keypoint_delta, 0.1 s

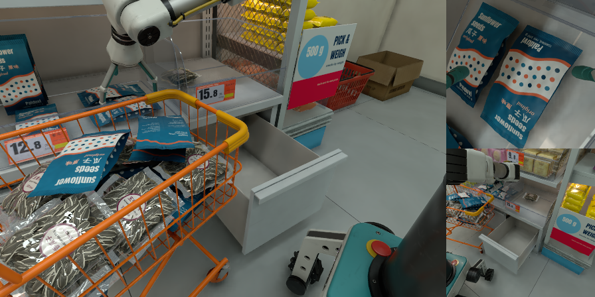R -275 339 741, -27 87 40, 48 48 -73, 146, tips 0 -79 199, 69 40 199, -69 40 200. Base. Camera 835, 3 58 81, 100 -5 0

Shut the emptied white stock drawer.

R527450460494465510476499537i500500500m500500500 B500500500
